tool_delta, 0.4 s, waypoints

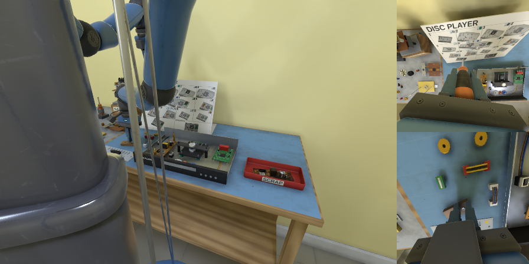R -313 408 774, 0 100 -1, 94 0 -35, 15. L -224 77 924, 8 97 23, 84 6 -54, 29. Base. Camera 436, 0 43 90, 100 -1 0

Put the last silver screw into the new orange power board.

R500500504500501500500 L500501499500499500471 B500500500
